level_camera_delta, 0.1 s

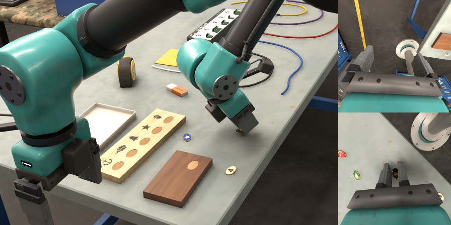R 111 606 942, 47 87 17, 37 -1 -93, 17. L -182 448 547, 0 100 0, 50 0 87, 94. Camera 1452, -5 52 86, 100 9 0

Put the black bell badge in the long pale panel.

R481484496500521500497
